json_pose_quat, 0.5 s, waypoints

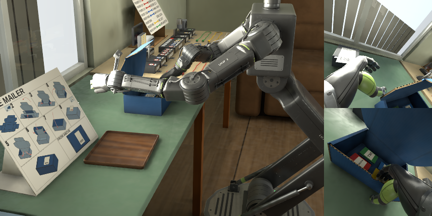R 437 -24 34, -4 1 -100, 100 -1 -4, 58, tips 15 9 125, 20 82 125, 4 83 125, -13 85 122, -27 87 110. L 650 171 152, 0 -90 -43, -100 0 0, 60, tips 15 -9 125, 21 -84 126, 4 -84 125, -13 -85 122, -27 -84 111. Base. Camera 54 1815 727, 20 -91 -37, -98 -22 -1
{"right": {"position": [0.437, -0.024, 0.034], "rotation": [0.017, -0.709, -0.705, 0.010], "gripper": 0.058, "thumb": [0.015, 0.009, 0.125], "index": [0.020, 0.082, 0.125], "middle": [0.004, 0.083, 0.125], "ring": [-0.013, 0.085, 0.122], "little": [-0.027, 0.087, 0.110]}, "left": {"position": [0.650, 0.171, 0.152], "rotation": [0.378, 0.597, -0.599, 0.377], "gripper": 0.060, "thumb": [0.015, -0.009, 0.125], "index": [0.021, -0.084, 0.126], "middle": [0.004, -0.084, 0.125], "ring": [-0.013, -0.085, 0.122], "little": [-0.027, -0.084, 0.111]}, "base": [0.000, 0.000, 0.000]}

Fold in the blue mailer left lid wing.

{"right": {"position": [0.434, -0.025, 0.020], "rotation": [0.029, -0.708, -0.705, 0.029], "gripper": 0.066, "thumb": [0.015, 0.010, 0.124], "index": [0.023, 0.091, 0.126], "middle": [0.004, 0.090, 0.127], "little": [-0.028, 0.086, 0.110]}, "left": {"position": [0.609, 0.171, 0.149], "rotation": [0.379, 0.597, -0.599, 0.375], "thumb": [0.015, -0.009, 0.124], "middle": [0.004, -0.085, 0.125], "little": [-0.028, -0.087, 0.109]}}
